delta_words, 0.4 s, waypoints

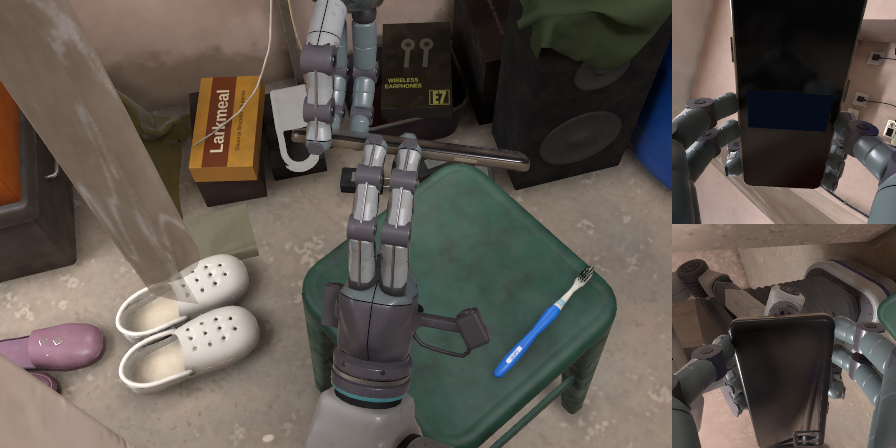R -47 458 333, -13 61 -78, 13 79 59, 70, tips 0 -45 146, 12 42 147, -12 42 147. L 0 464 309, 17 -61 77, 13 79 60, 70, tips 0 47 146, 12 -40 146, -12 -40 147. Camera 1322, -9 87 48, 100 10 0

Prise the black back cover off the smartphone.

R near 1 tipaway 0 open 5t500497500i500503500m500503500 L right 0 tipaway 0 close 15t500473496i500524496m500524495
